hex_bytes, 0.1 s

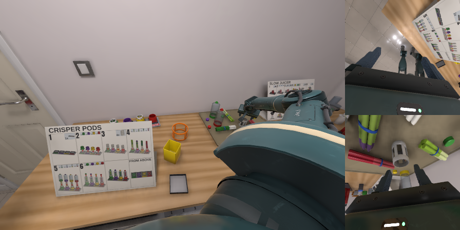R 516 481 651, 37 79 48, -80 1 60, 60. L -469 185 92, 0 100 0, 75 0 66, 110. Base. Head -41 36. Camera 570, 0 58 81, 100 0 0

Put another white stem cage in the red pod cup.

826805846800800800745800800800800800800000800800800800800
